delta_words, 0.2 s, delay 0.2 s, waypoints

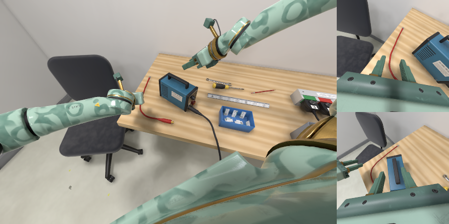R 88 291 482, -56 68 47, 64 -1 77, 45. L -161 420 415, -5 64 77, 100 -1 8, 40. Camera 1406, 0 79 61, 100 0 0

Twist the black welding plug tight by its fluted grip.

done
